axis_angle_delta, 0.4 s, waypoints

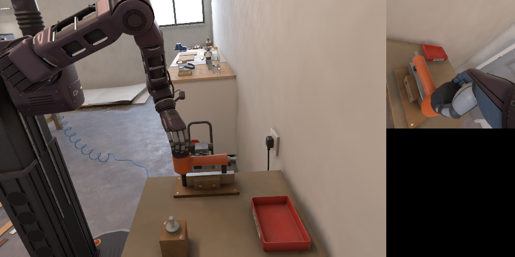R 429 -148 171, 0 0 -100, 33 -94 0, 47, tips 19 11 105, 16 71 105, 1 70 105, -11 64 102, -23 66 92. Base. Camera 398 -809 524, 11 90 -41, 98 -15 -9

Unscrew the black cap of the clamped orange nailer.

position: 0.0 0.1 0.0; rotation: 0.00 0.00 1.00 41.6; gripper: 3.2; thumb: -0.5 4.5 -1.9; index: 0.1 -2.7 -0.6; middle: 0.2 -1.5 -0.4; ring: 0.1 -0.4 -0.1; little: 0.0 0.0 0.0
base: 0.0 0.0 0.0
